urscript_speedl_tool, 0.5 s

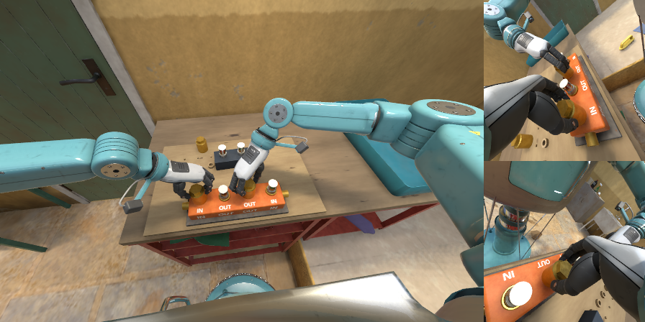R 19 421 245, 2 100 -2, -77 0 -64, 38, tips 15 20 124, 24 73 125, 7 73 125. L -131 423 224, -1 100 0, -91 -1 -42, 38, tips 16 -20 124, 24 -73 125, 6 -73 125. Base. Head -8 51. Camera 536, 0 78 63, 100 0 0

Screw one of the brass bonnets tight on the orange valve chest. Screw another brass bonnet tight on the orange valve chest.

speedl(in_tool([0.002, 0.000, 0.002, -0.02, -0.01, 1.51]), a=5) # right
rq_move(194) # right
set_thumb([0.000, 0.000, 0.000]) # right
set_index([0.000, 0.000, 0.000]) # right
set_middle([0.000, 0.000, 0.000]) # right
speedl(in_tool([0.000, -0.001, 0.000, 0.01, -0.01, 1.51]), a=5) # left
rq_move(194) # left
set_thumb([0.000, 0.000, 0.000]) # left
set_index([0.000, 0.000, 0.000]) # left
set_middle([0.000, 0.000, 0.000]) # left
set_base([0.000, 0.000, 0.000])
set_head([0.00, 0.00])
